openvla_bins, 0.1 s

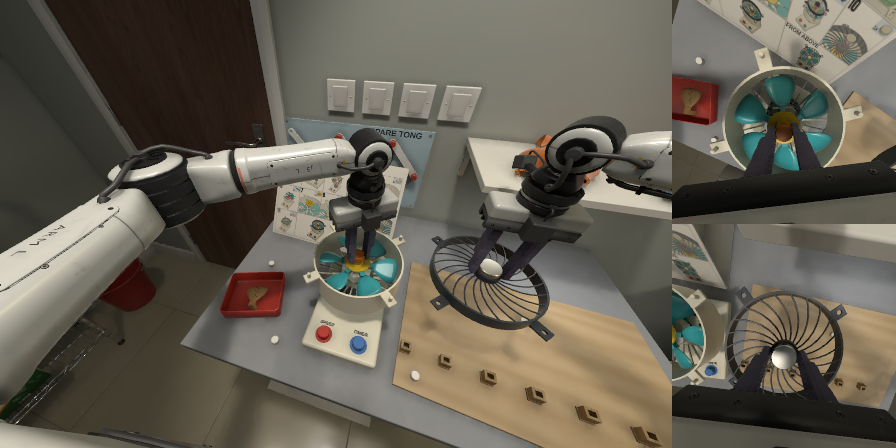R 315 91 459, 0 74 67, 96 19 -22, 51. L 54 75 537, 0 74 67, 94 -23 25, 29. Base. Head 10 42. Camera 585, 0 -74 -67

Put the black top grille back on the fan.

128 128 128 128 128 128 81 128 127 127 128 158 155 0 128 128 128 128 128
